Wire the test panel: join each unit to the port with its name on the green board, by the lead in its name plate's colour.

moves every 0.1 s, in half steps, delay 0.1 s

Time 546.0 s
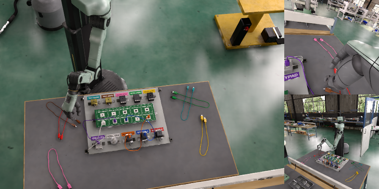C561 R427945450522594476442493419012t519534649i521578650m508552590r487549579e446958546

R441542480486552489500
R445548481484552487500
R448556481482552487500
R456564484480550489500
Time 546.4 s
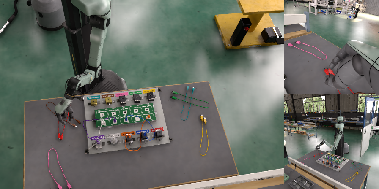C561 R413953444520589458414495449012t519534649i521578650m508552590r487549579e447960551

R465570487477550491500
R475576491476548493500
R484576496477542494500
R493560499482532496500
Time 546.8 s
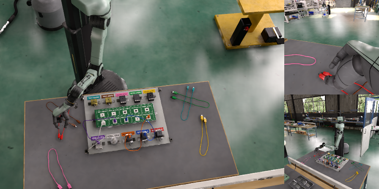C561 R404966441509580441402497481012t519534649i521578650m508552590r487549579e451963558

R500540500486520497500
R503520500493510499500
hold
R500500500
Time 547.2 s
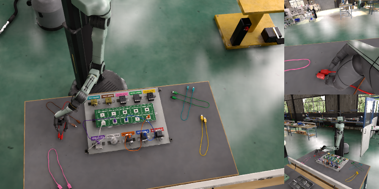C561 R402977440498572430400500503012t519534649i521578650m508552590r487549579e453964562

hold
R500500497t500503500i500498500
R500500492t500506500i500495500
R500500483i500495500
R500502469t500505500i500495500
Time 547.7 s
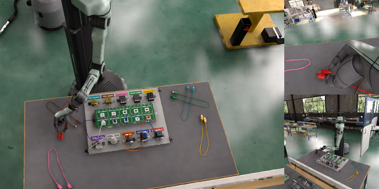C561 R402977439498572430400500503008t519536649i521576650m508552590r487549579e453964561

R499504462t500505500i501495500
R499502467t500505500i501494500
R500502477t500505500i501494500
R500500489t500505500i500494500
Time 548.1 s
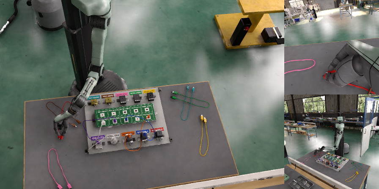C561 R402978432498572431400500503000t519543649i522569650m508552590r487549580e452962555

Rt500505500i500495500
Rt500502500
Rt501513496i502485495m500500498r500500499
Rt502517494i503483494m500499496r500500496
